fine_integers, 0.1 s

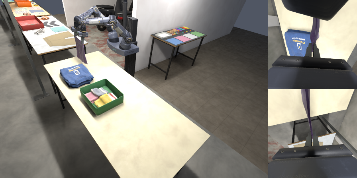R 620 -155 314, 20 -31 -93, 98 1 21, 3. L 620 65 315, 21 0 -98, -98 0 -21, 4. Base. Camera 1211 1706 1045, -51 -57 -64, -78 62 8
62025,-15495,31386,19865,19320,-1059,304,62026,6490,31546,-21133,21080,-2181,441,0,0,0

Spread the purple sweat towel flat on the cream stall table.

62347,-15501,29204,19865,19306,-1036,263,62349,6478,29366,-21104,21086,-2205,0,-4,-4,-1
